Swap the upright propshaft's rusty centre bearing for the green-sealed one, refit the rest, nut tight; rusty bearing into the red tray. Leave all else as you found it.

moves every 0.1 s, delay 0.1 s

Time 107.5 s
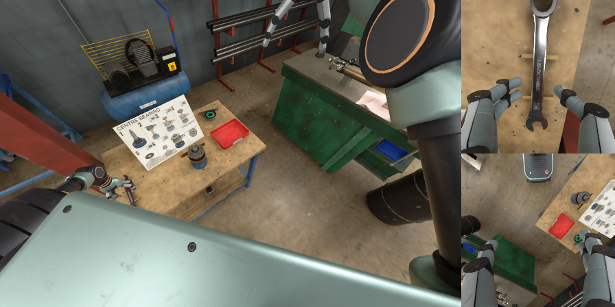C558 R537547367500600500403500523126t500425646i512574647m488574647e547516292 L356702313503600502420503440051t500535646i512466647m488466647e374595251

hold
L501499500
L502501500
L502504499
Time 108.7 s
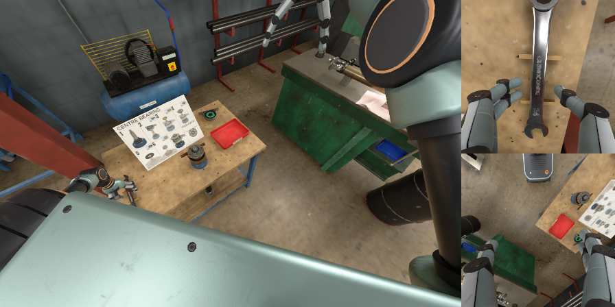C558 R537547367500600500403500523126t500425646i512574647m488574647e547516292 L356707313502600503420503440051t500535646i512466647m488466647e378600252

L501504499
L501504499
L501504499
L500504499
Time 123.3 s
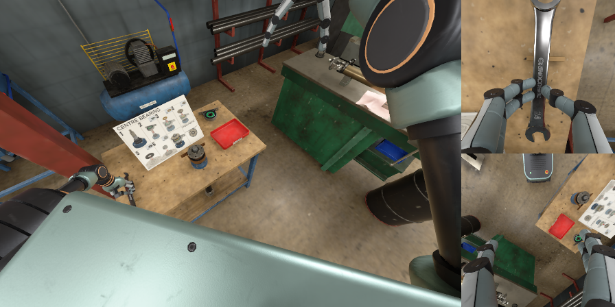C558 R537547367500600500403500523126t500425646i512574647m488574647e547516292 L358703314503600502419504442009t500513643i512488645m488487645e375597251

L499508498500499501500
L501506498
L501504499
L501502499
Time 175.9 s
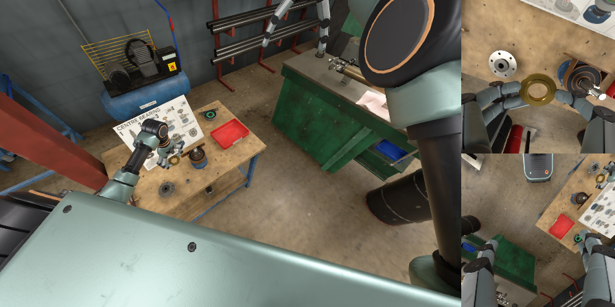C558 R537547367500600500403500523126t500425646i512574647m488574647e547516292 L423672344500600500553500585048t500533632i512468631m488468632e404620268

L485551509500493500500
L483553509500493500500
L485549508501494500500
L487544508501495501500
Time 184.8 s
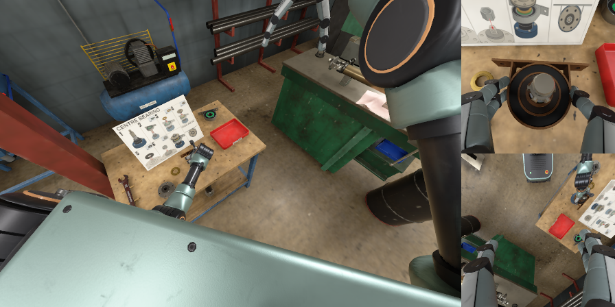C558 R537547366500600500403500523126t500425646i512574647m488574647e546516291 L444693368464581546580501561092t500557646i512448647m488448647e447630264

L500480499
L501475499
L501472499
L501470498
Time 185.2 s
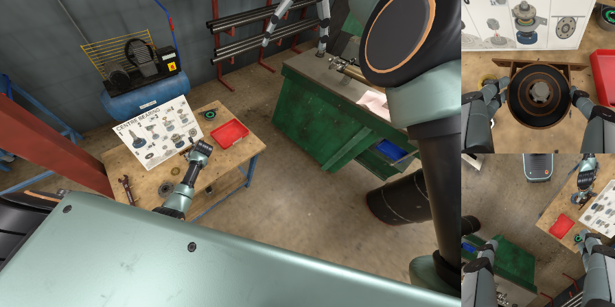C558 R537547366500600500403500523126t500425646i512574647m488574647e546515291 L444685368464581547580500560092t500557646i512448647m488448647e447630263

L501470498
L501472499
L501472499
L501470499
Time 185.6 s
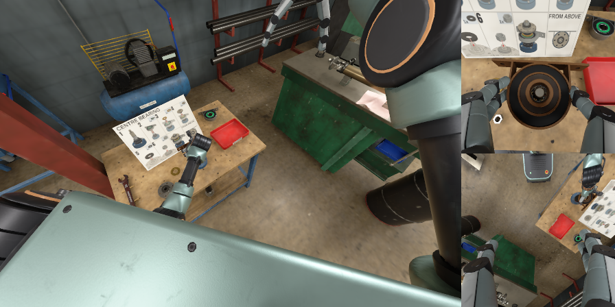C558 R537547366500600500403500523126t500425646i512574647m488574647e546515291 L445674368465581547580500560092t500557646i512448647m488448647e447630262

L500468499
L500469499
L500471499
L501477498500499500500
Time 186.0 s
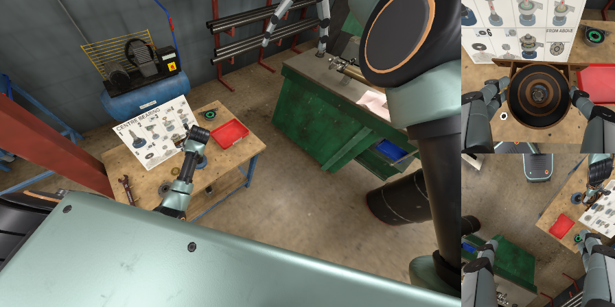C558 R537547366500600500403500523126t500425646i512574647m488574647e546515291 L444662368465581547580500560092t500557646i512448647m488448647e448630263

L501483498
L501490498
hold
hold
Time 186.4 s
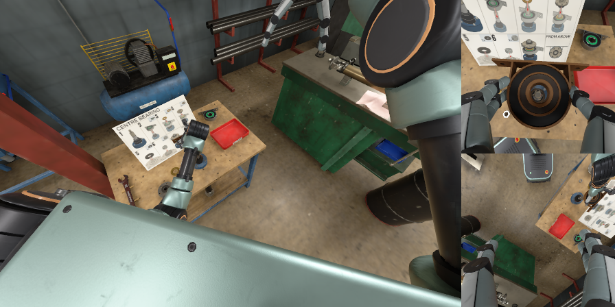C558 R537547366500600500403500523126t500425646i512574647m488574647e546515291 L444657368464581546579500561092t500557646i512448647m488448647e448629265

hold
B504499499
B511497497
B520494495
L503498502 B527492493
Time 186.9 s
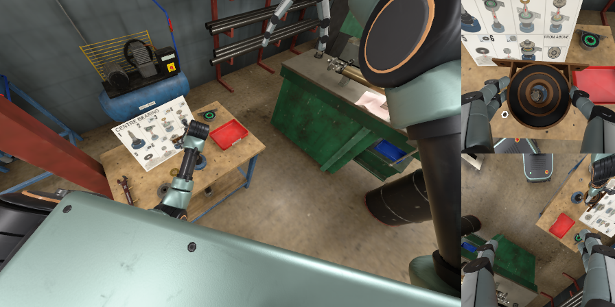C558 R537547367500600500403500523126t500425646i512574647m488574647e547516292 L445657368464581546579500561092t500557646i512448647m488448647e449629266

B534490490
B541488488
B547487487
B551485487
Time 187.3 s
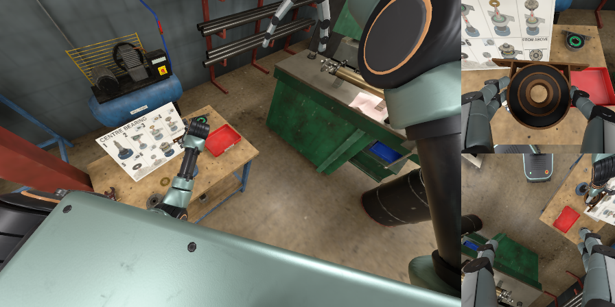C558 R537548367500600500403500523126t500425646i512574647m488574647e545516290 L445657368464581546579500561092t500557646i512448647m488448647e447629263

B554484486
B556483484
B557483484
B558483484
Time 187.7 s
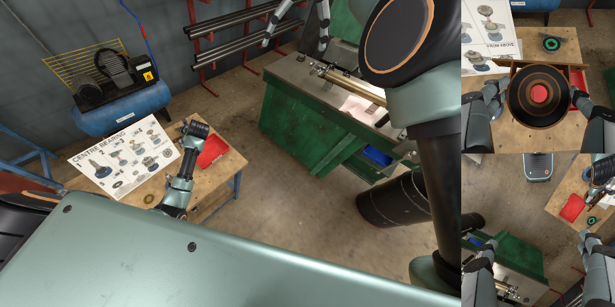C558 R537547366500600500403500523126t500425646i512574647m488574647e545516289 L445657368464581546579500561092t500557646i512448647m488448647e447629262

B558483484
B557484484
B552485486
B548486487
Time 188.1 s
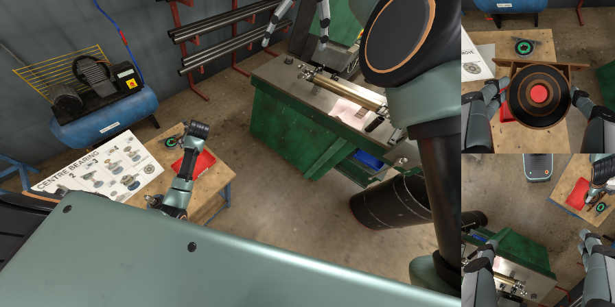C558 R537548366500600499403500523126t500425646i512574647m488574647e544515288 L444657367464581546579500561092t500557646i512448647m488448647e446629261

B543487488
B537489490
B532491491
B524493493
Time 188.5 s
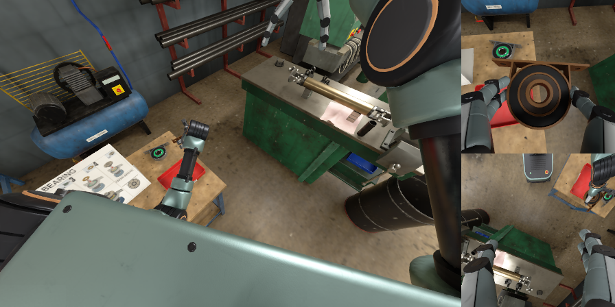C558 R537547366500600499403500523126t500425646i512574647m488574647e545515289 L444657367464581546579500561092t500557646i512448647m488448647e447629262

B516496495
B508498498
hold
hold
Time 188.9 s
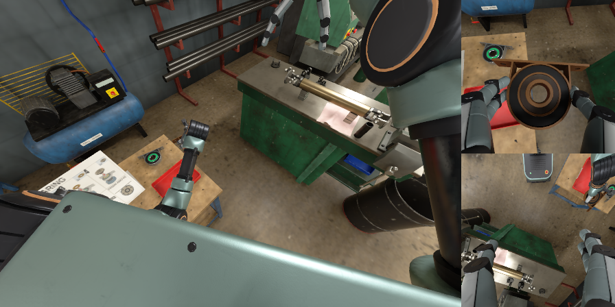C558 R537547366500600499403500523126t500425646i512574647m488574647e545515289 L444657367464581546579501561092t500557646i512448647m488448647e448629263

hold
hold
hold
hold
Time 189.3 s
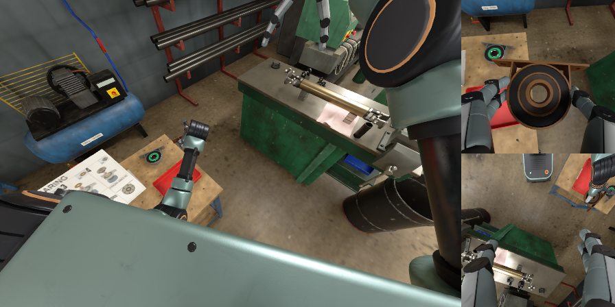C558 R537547366500600500403500523126t500425646i512574647m488574647e547515292 L445657368464581546579500561092t500557646i512448647m488448647e449629266

hold
hold
hold
L500497496
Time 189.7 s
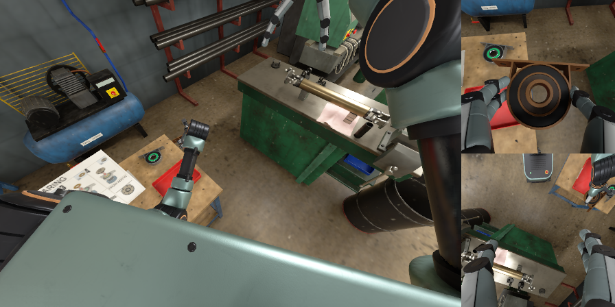C558 R537547366500600499403500523126t500425646i512574647m488574647e546515291 L444657367464581546579500561092t500557646i512448647m488448647e448629265

L498501494
L495505491
L490513484
L485520476
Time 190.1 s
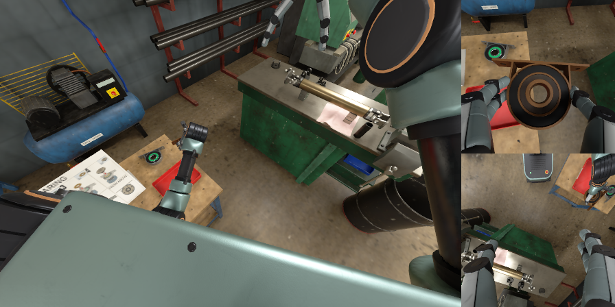C558 R537547366500600500403500523126t500425646i512574647m488574647e546515291 L443659365464581546579500561092t500557646i512448647m488448647e447630263

L480526468
L476529464
L475532462
L475533463
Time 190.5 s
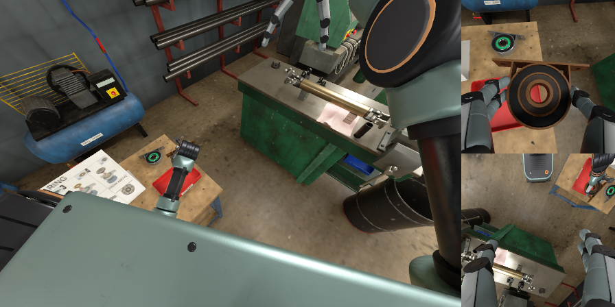C558 R537547366500600500403500523126t500425646i512574647m488574647e546515291 L434672352464581546579500561092t500557646i512448647m488448647e438632250

L476531464
L477531464500499500500
L479528468
L482523473
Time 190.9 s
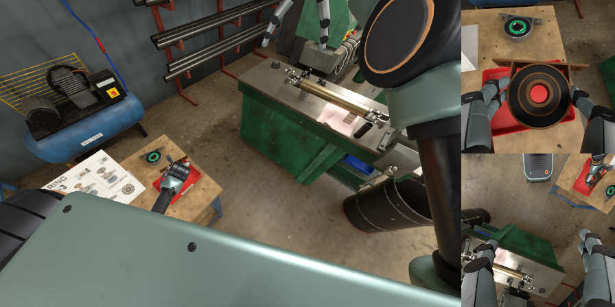C558 R537547366500600500403500523126t500425646i512574647m488574647e547516292 L423687337464581546579500562092t500557646i512448647m488448647e426629235

L488515479
L493509486
L498502493
hold
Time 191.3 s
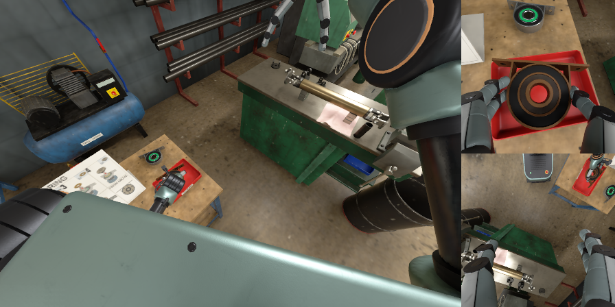C558 R537547367500600500403500523126t500425646i512574647m488574647e547516292 L418694330464581546579500562092t500557646i512448647m488448647e420627229

hold
hold
hold
hold
hold
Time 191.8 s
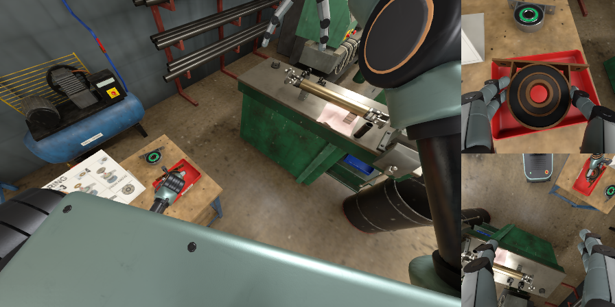C558 R537547366500600500403500523126t500425646i512574647m488574647e547516292 L418694330464581546579500562092t500557646i512448647m488448647e420627228

hold
hold
L501502500
L501508501
L501513502500499500500
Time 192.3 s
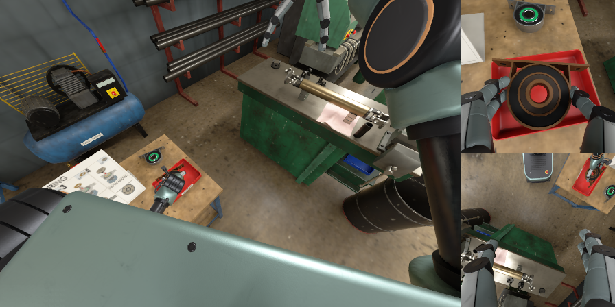C558 R537547366500600500403500523126t500425646i512574647m488574647e547516292 L418694330464581546579500562092t500557646i512448647m488448647e420627229

L501516502500499499500
L501517501
L501516500500500500500
L501512499
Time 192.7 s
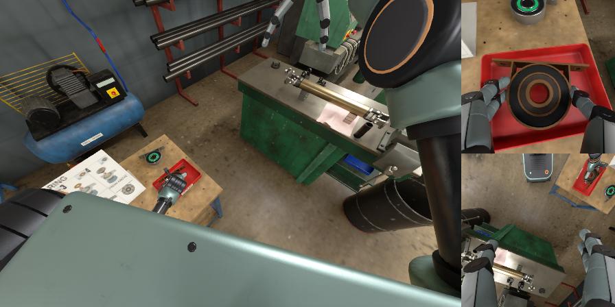C558 R537547366500600500403500523126t500425646i512574647m488574647e547516292 L418702331464582545578500563092t500557646i512448647m488448647e422628231

L501510497
L501506498
L501503498
L501500499
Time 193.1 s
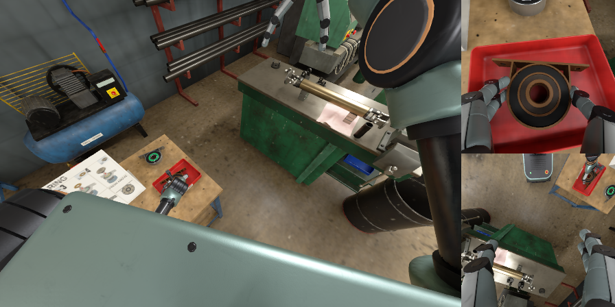C558 R537547366500600500403500523126t500425646i512574647m488574647e547516292 L418708331464582545578500563092t500557646i512448647m488448647e424629233

hold
hold
hold
L501498499t500482501i500516500m500516500
Lt500501500i500500501m500500501
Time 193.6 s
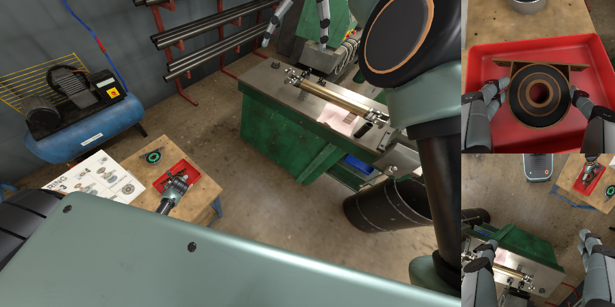C558 R537547366500600500403500523126t500425646i512574647m488574647e547516292 L418709332464582545578500562092t500557646i512448647m488448647e424629233

L501498498t500501500i500499500m500499500
Lt500502500i500497500m500498500
Lt500503500i500497500m500497500
Lt500506500i500492500m500492500
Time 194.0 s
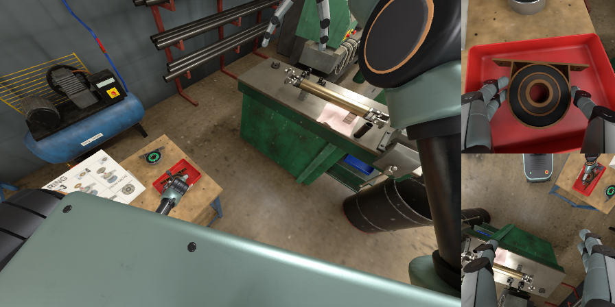C558 R537547367500600500403500523126t500425646i512574647m488574647e546516292 L418709332464582545578500562097t500560646i512446647m488446647e424629234

L500496498t500513500i500485500m500484500
L500492499t500510500i500486500
L500485499i500491499
L500479500
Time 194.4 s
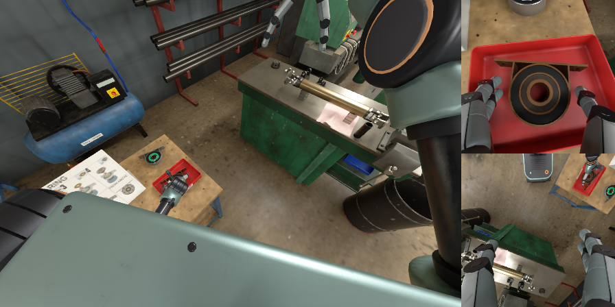C558 R537547367500600500403500523126t500425646i512574647m488574647e546516292 L418707332464582545578500563123t500571646i512432647m488431647e424629233

L496476503
L491478507500501500500
L482482516500503500500
L474488524500504500500
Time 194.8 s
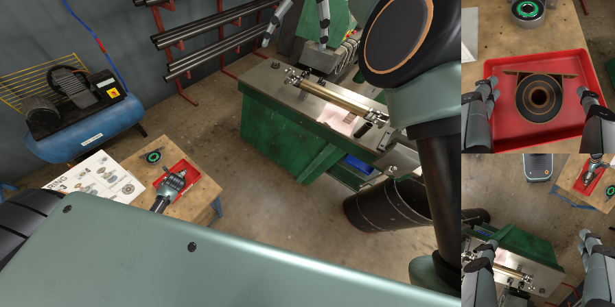C558 R537547367500600500403500523126t500425646i512574647m488574647e546516292 L416698334464582545578500562126t500572646i512429646m488429647e419627233

L465494531500504500500
L461498535500505500500
L458499538501505500500
L458498538501505501500
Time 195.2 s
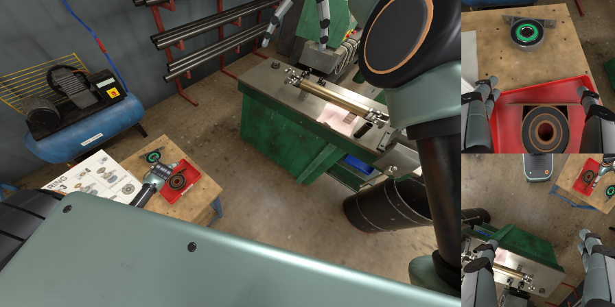C558 R537547367500600500403500523126t500425646i512574647m488574647e547516292 L402696346467582547582500557126t500572646i512429646m488429647e406624244

L460498536501506501500
L461498536501506500500
L464499532501505500500
L470499526501503501500
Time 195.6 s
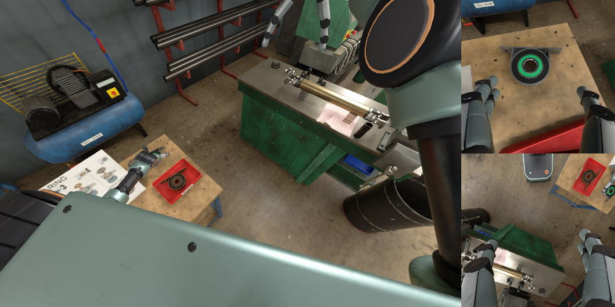C558 R537547367500600500403500523126t500425646i512574647m488574647e547516292 L384696363471581551587500550126t500572646i512429646m488429647e399619259

L478498519500502501500
R502500496 L488498511500502500500
L495498504
L499498499
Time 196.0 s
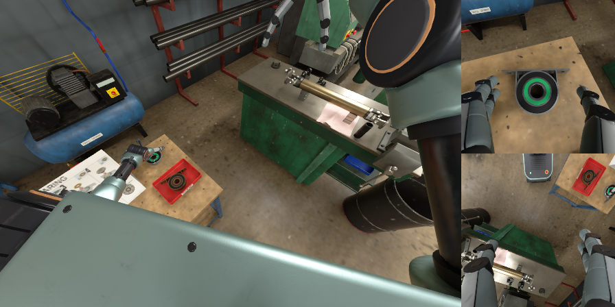C558 R537547366500600500403500523126t500425646i512574647m488574647e547515291 L373696372473581552589500546126t500572646i512429646m488429647e399616268

hold
hold
L501502500500498500500
L501506500500497500500
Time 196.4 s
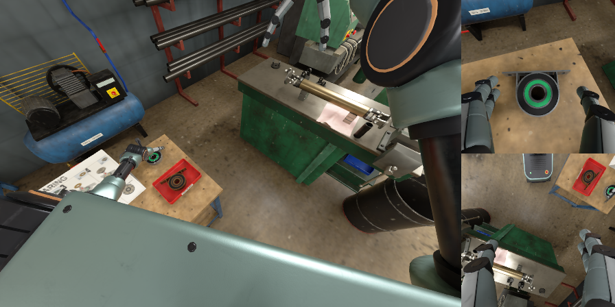C558 R537547366500600500403500523126t500425646i512574647m488574647e547515292 L373696372473581553589500546126t500572646i512429646m488429647e398616269

L501510500500496501500
L501513500500495501500
L500516500500496500500
L500518499500497500500
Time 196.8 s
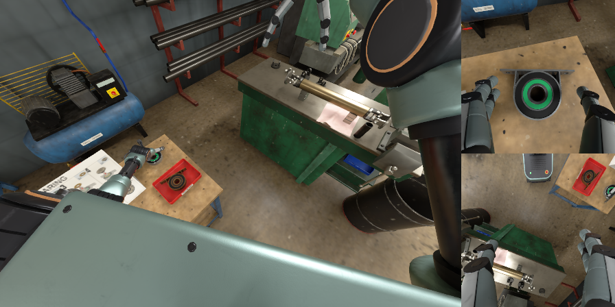C558 R537547366500600500403500523126t500425646i512574647m488574647e547515291 L373701373470581551586500551126t500572646i512429646m488429647e403617272

L500517498
L501513498
L501508498
L502504499
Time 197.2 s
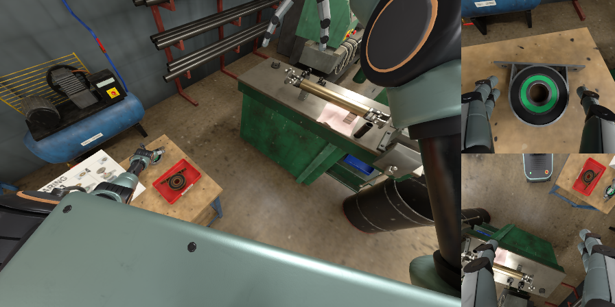C558 R537547366500600500403500523126t500425646i512574647m488574647e547515291 L372708373468581550585500553126t500572646i512429646m488429647e408618278

hold
hold
L500498498
hold
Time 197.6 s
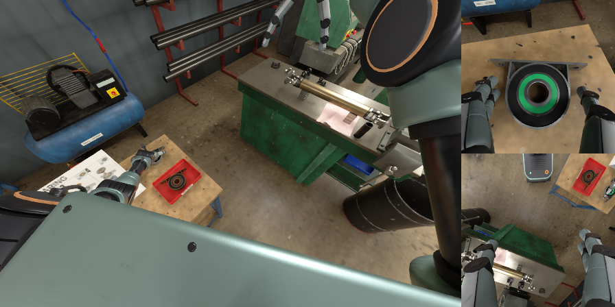C558 R537547366500600500403500523126t500425646i512574647m488574647e547515291 L373710373468581550585500553126t500572646i512429646m488429647e409617280

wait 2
Lt500491500i500509500m500507500
L501498498500501499500t500488500i500513500m500511500
Lt500489500i500512500m500511500
Lt500492500i500512500m500510500
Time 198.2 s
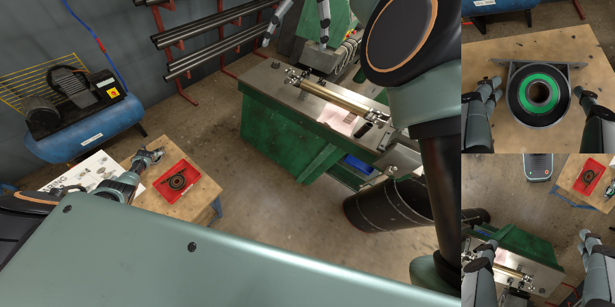C558 R537547366500600500403500523126t500425646i512574647m488574647e547515291 L372710373469581550585500553112t500565646i512437647m488435647e409617280

Lt500495500i500511500m500510500
Lt500495500i500505500m500510500
Lt500500501i500504501m500501500
Lt500486502i500514501m500509501
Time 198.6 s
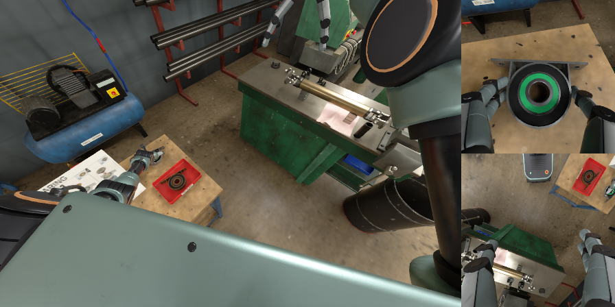C558 R537547366500600500403500523126t500425646i512574647m488574647e547515291 L372710373470581550585500552095t500558646i512446646m488446647e409617280

Lt500472501i500525500m500519501
Lt500467499i500527499m500523500
Lt500466497i500532496m500527498
Lt500465496
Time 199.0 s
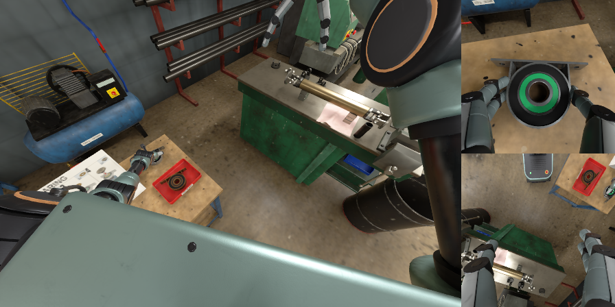C558 R537547366500600500403500523126t500425646i512574647m488574647e547515291 L372710373469581550585500553092t500556647i512447647m488447647e408617280

Lm500527498
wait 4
L501495498
L501490498
L502482499
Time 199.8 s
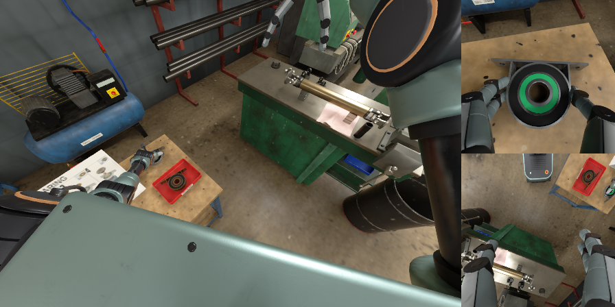C558 R537547366500600500403500523126t500425646i512574647m488574647e547515291 L373710372470582549585500553092t500556646i512448647m488447647e409617279

L506475499
L516468497
L526466496501499500500
L538467496500498500500
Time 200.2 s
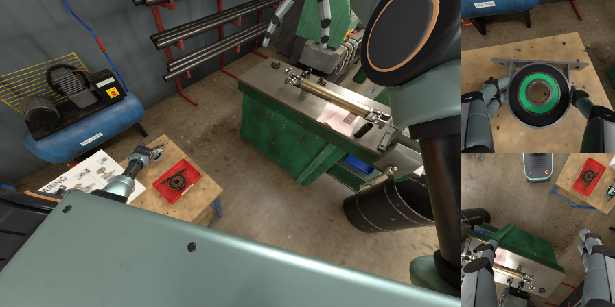C558 R537547366500600500403500523126t500425646i512574647m488574647e547515291 L377700372470581550585500553092t500556646i512448647m488447647e404618271

L546468497500498500500
L552468497
L552469496500498501500
L553469495
